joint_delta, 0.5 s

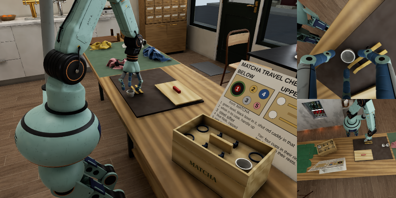R joints -31 22 123 -4 36 20, 284 197 64, -15 -4 -99, 96 24 -16, 65, tips 0 -41 146, 35 20 146, -35 20 146. Torso joints 255. Base. Camera -55 -878 583, 34 82 -47, 92 -39 -2

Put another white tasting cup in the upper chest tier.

R502537502491455507462t500517499i483490498m516490498
